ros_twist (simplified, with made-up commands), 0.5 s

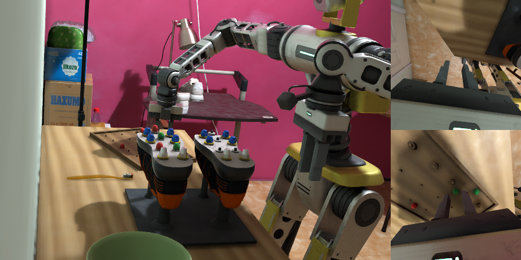R 308 -456 832, -1 0 -100, -94 33 0, 28. L 330 359 1047, 0 0 -100, -14 -99 0, 30. Base. Camera 892 1043 1350, -41 -87 -28, -91 39 12

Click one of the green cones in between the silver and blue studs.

right_twist: {linear: {x: 0.000, y: 0.001, z: -0.057}, angular: {x: 0.00, y: -0.02, z: 0.11}}
right_gripper: {position: 0.028}
left_twist: {linear: {x: 0.000, y: 0.000, z: 0.000}, angular: {x: 0.00, y: 0.00, z: 0.00}}
left_gripper: {position: 0.030}
cmd_vel: {linear: {x: 0.000, y: 0.000}, angular: {z: 0.000}}
